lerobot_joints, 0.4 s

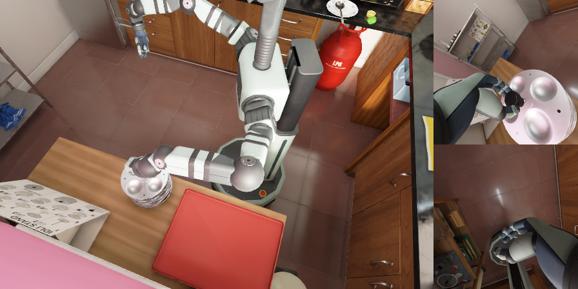R joints 121 24 16 50 38 -78 44, 585 -310 172, -3 83 -55, -8 -55 -83, 20, tips 12 24 104, 20 56 106, 5 56 105, -8 34 55. L joints 157 60 25 102 41 -24 -76, 505 338 205, -1 -1 -100, -86 51 0, 26, tips 13 -18 104, 20 -58 105, 5 -56 105, -8 -36 47. Torso joints 676. Base. Camera 250 716 1049, -2 -49 -87, -100 4 0
{"right_j1.pos": 121.1, "right_j2.pos": 24.5, "right_j3.pos": 15.7, "right_j4.pos": 49.6, "right_j5.pos": 37.5, "right_j6.pos": -77.6, "right_j7.pos": 44.4, "right_grip.pos": 24, "right_thumb_x.pos": 12.4, "right_thumb_y.pos": 23.5, "right_thumb_z.pos": 104.1, "right_index_x.pos": 20.2, "right_index_y.pos": 56.0, "right_index_z.pos": 105.6, "right_middle_x.pos": 5.2, "right_middle_y.pos": 55.7, "right_middle_z.pos": 105.5, "right_ring_x.pos": -8.2, "right_ring_y.pos": 33.7, "right_ring_z.pos": 55.4, "left_j1.pos": 156.5, "left_j2.pos": 59.6, "left_j3.pos": 25.2, "left_j4.pos": 101.7, "left_j5.pos": 41.5, "left_j6.pos": -23.9, "left_j7.pos": -75.8, "left_grip.pos": 33, "left_thumb_x.pos": 12.7, "left_thumb_y.pos": -18.1, "left_thumb_z.pos": 104.3, "left_index_x.pos": 19.8, "left_index_y.pos": -57.6, "left_index_z.pos": 105.3, "left_middle_x.pos": 4.9, "left_middle_y.pos": -56.3, "left_middle_z.pos": 105.1, "left_ring_x.pos": -8.1, "left_ring_y.pos": -35.7, "left_ring_z.pos": 46.6, "t1.pos": 676.0, "forward.pos": 0.0, "left.pos": 0.0, "turn_left.pos": 0.0}

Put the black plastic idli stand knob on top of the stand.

{"right_j1.pos": 121.1, "right_j2.pos": 24.4, "right_j3.pos": 15.7, "right_j4.pos": 49.5, "right_j5.pos": 37.5, "right_j6.pos": -77.6, "right_j7.pos": 44.4, "right_grip.pos": 25, "right_thumb_x.pos": 12.4, "right_thumb_y.pos": 23.3, "right_thumb_z.pos": 104.2, "right_index_x.pos": 20.2, "right_index_y.pos": 56.0, "right_index_z.pos": 105.6, "right_middle_x.pos": 5.2, "right_middle_y.pos": 55.7, "right_middle_z.pos": 105.5, "right_ring_x.pos": -8.2, "right_ring_y.pos": 33.7, "right_ring_z.pos": 55.0, "left_j1.pos": 156.5, "left_j2.pos": 59.7, "left_j3.pos": 25.1, "left_j4.pos": 101.7, "left_j5.pos": 41.4, "left_j6.pos": -23.9, "left_j7.pos": -75.9, "left_grip.pos": 14, "left_thumb_x.pos": 14.4, "left_thumb_y.pos": -29.2, "left_thumb_z.pos": 102.3, "left_index_x.pos": 18.8, "left_index_y.pos": -50.7, "left_index_z.pos": 103.6, "left_middle_x.pos": 4.9, "left_middle_y.pos": -51.9, "left_middle_z.pos": 103.4, "left_ring_x.pos": -8.1, "left_ring_y.pos": -35.3, "left_ring_z.pos": 46.9, "t1.pos": 676.0, "forward.pos": 0.0, "left.pos": 0.0, "turn_left.pos": -2.1}
